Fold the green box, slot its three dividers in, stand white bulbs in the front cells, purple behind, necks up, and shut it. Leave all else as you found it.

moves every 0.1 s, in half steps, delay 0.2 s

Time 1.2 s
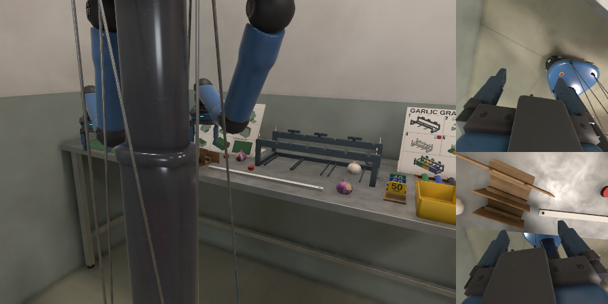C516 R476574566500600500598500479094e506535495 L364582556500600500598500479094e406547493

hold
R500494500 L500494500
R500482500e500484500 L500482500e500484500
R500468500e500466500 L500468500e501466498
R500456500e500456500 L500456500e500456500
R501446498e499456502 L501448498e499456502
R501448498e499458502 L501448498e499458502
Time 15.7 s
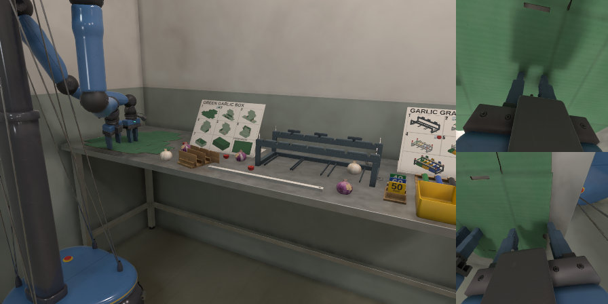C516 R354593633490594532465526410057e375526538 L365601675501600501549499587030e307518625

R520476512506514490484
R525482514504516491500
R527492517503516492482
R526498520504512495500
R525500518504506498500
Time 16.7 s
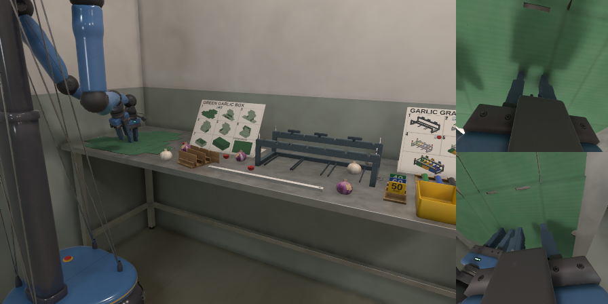C516 R366586642503592538454536419032e374526540 L365601675501600501549499587030e307518625

R520518534
R517526532
R514530527
R513534520
R508536516
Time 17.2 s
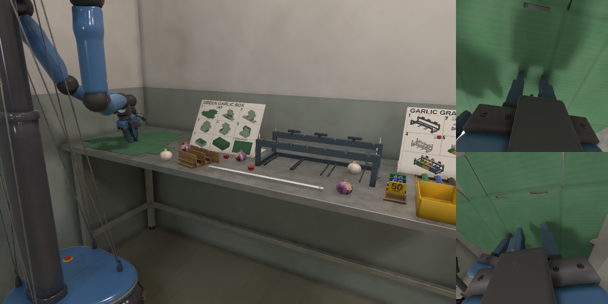C516 R372593650503592538454536419032e373527548 L365601675501600501549499587030e307518625

R506524511
R503506501
R501484488496500502500
R498466474491500505503
R498456458485500506500
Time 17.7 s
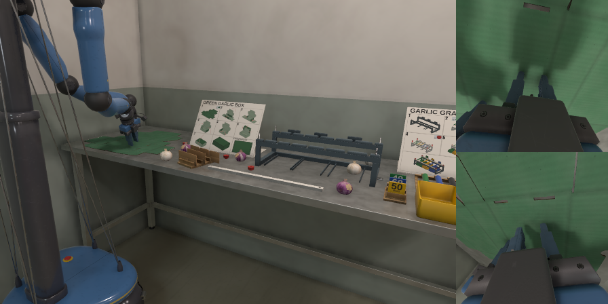C516 R372594649502593537454534418032e373527550 L365601675501600501549499587030e307518625

R499454446480500506508
R502458440480502504500
R503462442482502500500
R506464452488502495500
R507466467496502493500
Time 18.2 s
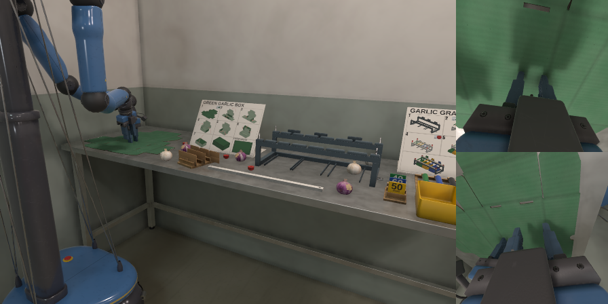C516 R372583635500597523452520414040e373526542 L365601675501600501549499587030e307518625

R505480484499502494500
hold
R501500502
hold
R498504501500500500503
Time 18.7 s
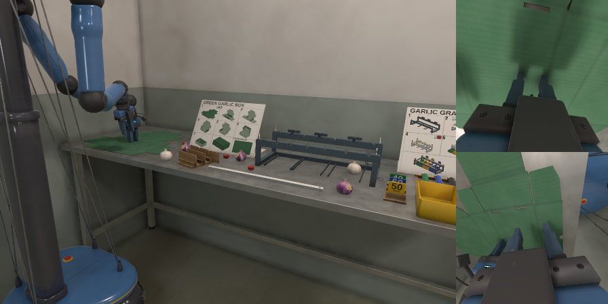C516 R373578631504598521452521415040e373526539 L365601675501600501549499587030e307518625

R486516494496498500500
R470530486489498501508
R455542479485498501500
R445552477484500499506
R443556491487504500500
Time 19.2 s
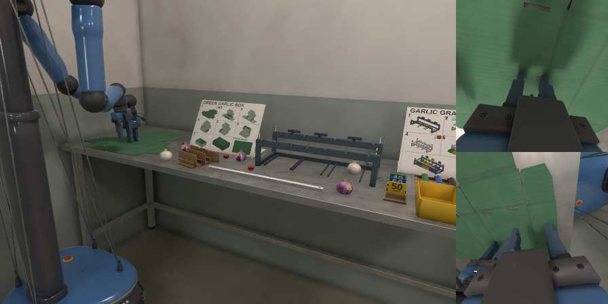C516 R367584627503599515453515413048e374526540 L365601675501600501549499587030e307518625

R449556507492510502504
R460548514496512502500
R471536518499512503500
R486520512
hold
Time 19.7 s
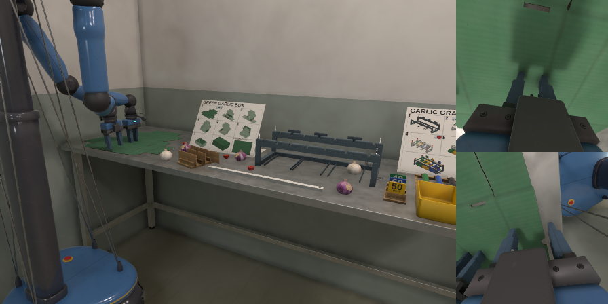C516 R354598628504600508445509417058e374527548 L365601675501600501549499587030e307518625

hold
hold
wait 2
R502502504
R503502505
hold
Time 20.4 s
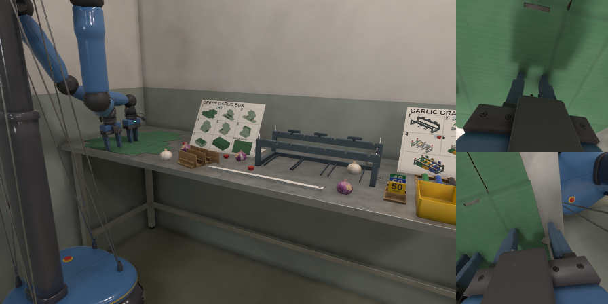C516 R354598628504600508445509417058e374527548 L365601675501600501549499587030e307518625

hold
hold
R499508503
R500516500499500498500
R500518500
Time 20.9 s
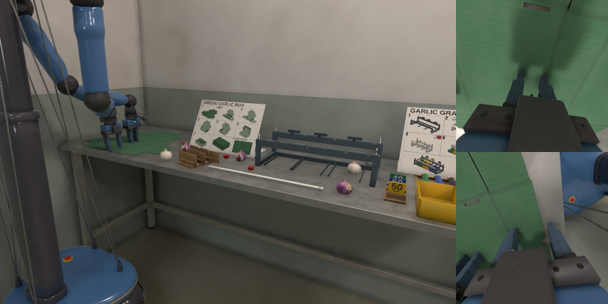C516 R354600629504600508445509417058e373527549 L365601675501600501549499587030e307518625

R502514504
R507508512
R510508519
R513506525
R510506524504502500500
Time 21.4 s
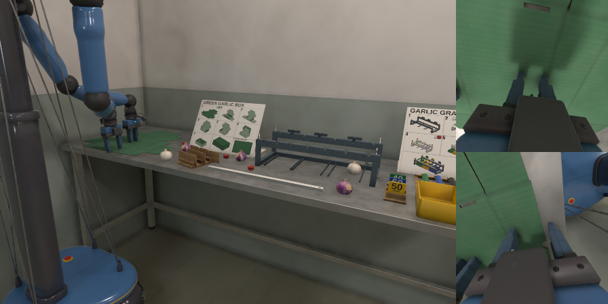C516 R355601629504600506445507417059e373527551 L364601675501600501549499587030e307518625

R508504519508500503500
R508500519514500506500
R508498519520498512500
R508496519525494516500
R507494521525488514500
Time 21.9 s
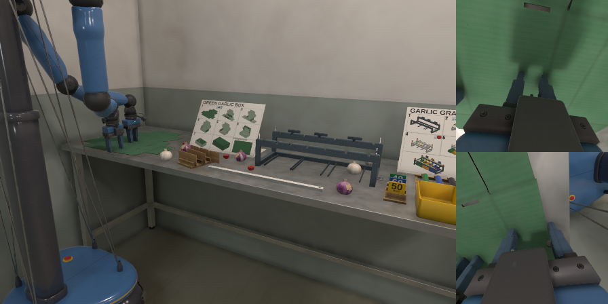C516 R355601630497599511446507416060e373527548 L364601675501600501549499587030e307518625

R505494522525480509500
R500494521520474503500
R499494519513474495500
R501490520513480491500
R504482520514490493500
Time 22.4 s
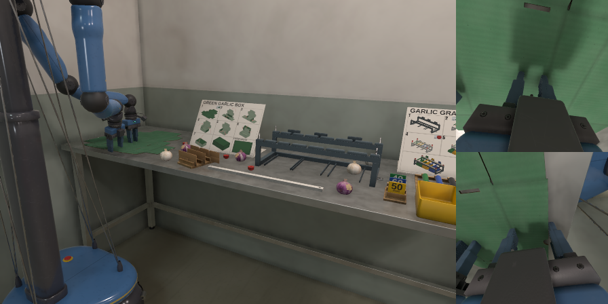C516 R354600631485596523462516409060e374526541 L364601675501600501549499587030e307518625

R505474522512496493500
R506470524512500493500
R509470525513502495500
R510468527513504495489
R517470527511508492500
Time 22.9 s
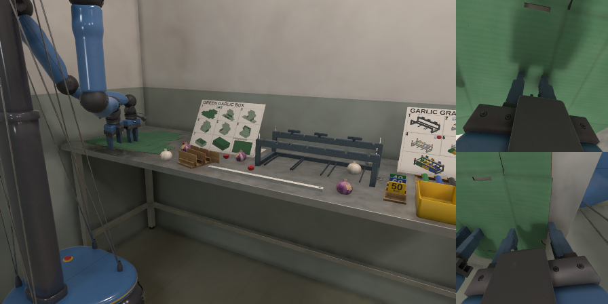C516 R355594632489595529467524409060e375526538 L364601675501600501549499587030e307518625

R524474528510514488481
R528482528508516489500
R530490527507514492480
R532496526508510494500
R528500524507506496500
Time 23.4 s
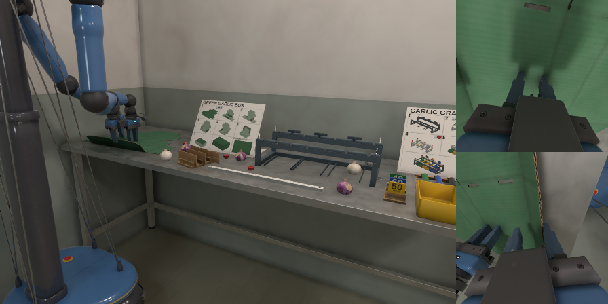C516 R360588637500593536459533415033e375526539 L365601675501600501549499587030e307518625

R527494522
R528488524
R530492527
R529502530
R528510535
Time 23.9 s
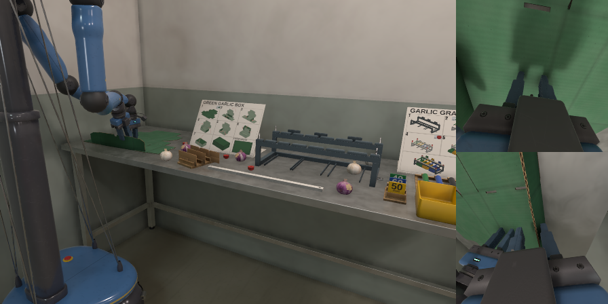C516 R367586642502592538457535417033e374526541 L364601675501600501549499587030e307518625

R526518536
R522526533
R519532531
R516538526
R513542520
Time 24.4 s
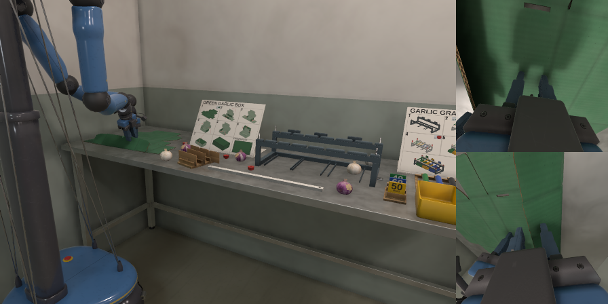C516 R372591650502592538457535417033e373527549 L364601675501600501549499587030e307518625

R512542519
R511534512500500500500
R509516500496500502500
R509496484493500504503
R509478461487500505500
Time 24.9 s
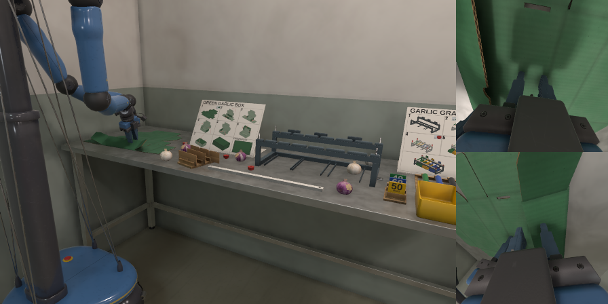C516 R372592651501593536456533416032e373527551 L364601675501600501549499587030e307518625

R505460445482500505508
R503458437483502502500
R507462440484502499500
R509462452490502494500
R509464466497502490500
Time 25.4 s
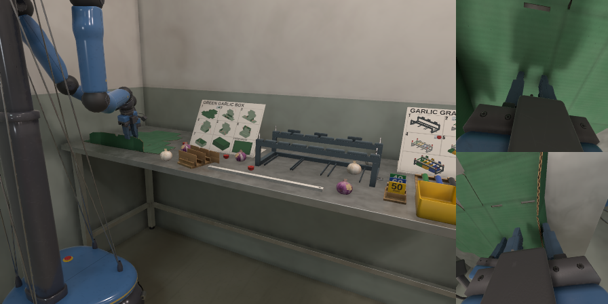C516 R374583637499597523454520413040e373527544 L364601675501600501549499587030e307518625

R505478484
R503494496
hold
hold
hold
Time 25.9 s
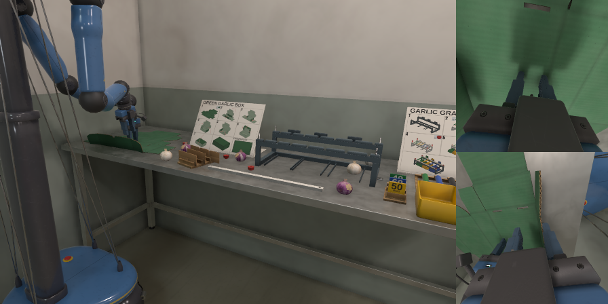C516 R375578632504598522455521413040e373526540 L364601675501600501549499587030e307518625

R508500498498500501500 L485500492
R515500494497502499503 L479470495
R518498491497502499500 L482432505
R516498487496502502500 L483412507
R515500485496504502500 L476416501
R518500486496504500507 L467430497500498500505
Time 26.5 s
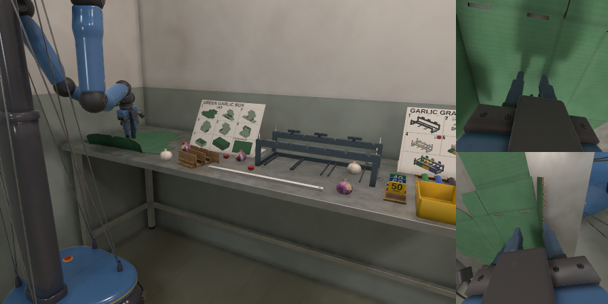C516 R378578631504598520454519413040e373526539 L361592675500600500549500587031e302521621

R518500486494506501500 L451456489498494501500
R518502486490508503504 L437478484498492501511
R517502484489508501500 L422494476500490500500
R517502484489506501503 L412500470500488500509
R514502484490506503500 L408502467499488503500
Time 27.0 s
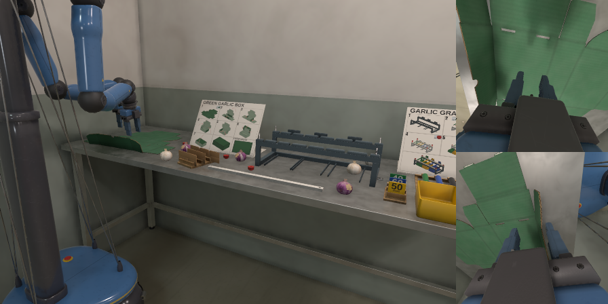C516 R383578627502599513449513415051e372526540 L348578672501600500545500589042e291525613

R512502485492508502503 L408502467501488502507
R513502486492508502500 L409502469500488500500
R514502488492506502503 L412502470498488501505
R514502488492506502500 L417504471499490503500
R511500487491506500500 L428504475501490502500
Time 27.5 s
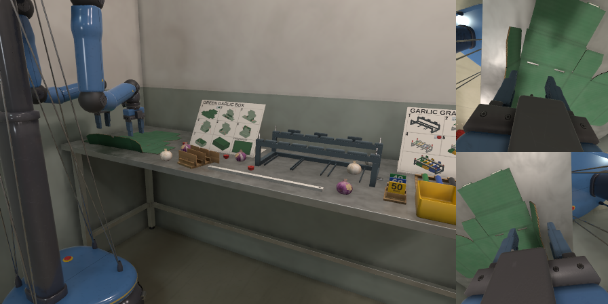C516 R387578623501600505443505418060e372526542 L323578664501600500534500594060e276527597

R507500492494504501500 L456502485
hold
hold
hold
hold
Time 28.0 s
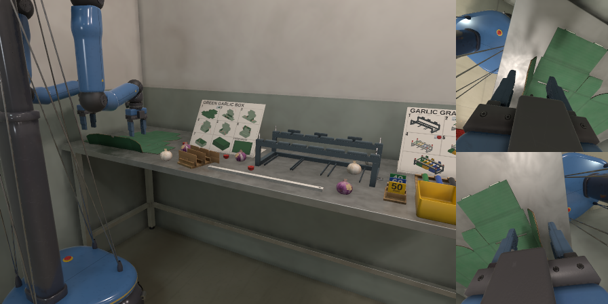C516 R388579620500600500440500420060e372526543 L311579659500600500529500596060e272526590

hold
R499500498
hold
R499500498
hold
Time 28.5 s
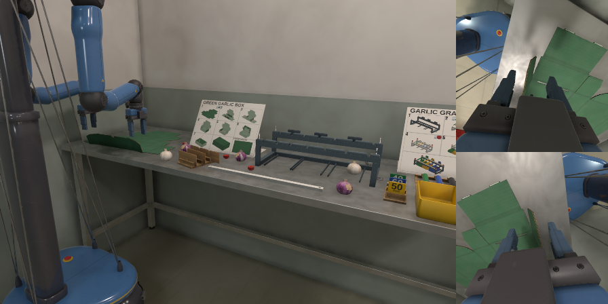C516 R388579620500600500440500420060e372526543 L311579660500600500529500596060e272526590

hold
R500522500500500500497 L499522498500500500497
R497544499 L498544496
R496552497 L498552496
R498548496 L499546498
R499528498500500500460 L499528498
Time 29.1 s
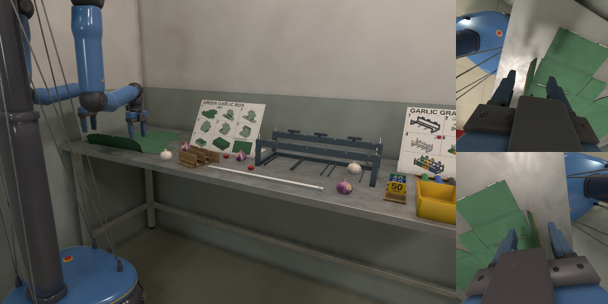C516 R388585620500600500440500420057e372526542 L311585659500600500529500596060e272526589

R500508500500500500460 L499508498500500500460
R500500500502500499460 L500500500500500500460
R500500500502500499471 L500500500500500500460
L500500500500500500471
hold
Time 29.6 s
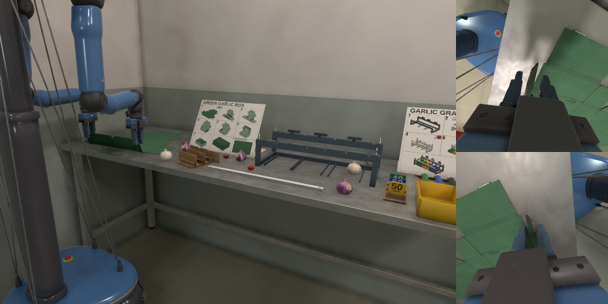C516 R388590620500600500440500420017e372526542 L311590659500600500529500596017e272526589

hold
hold
hold
R502502499498496501500 L500498500500502500500
R506502506498484501500 L502498508500514500500
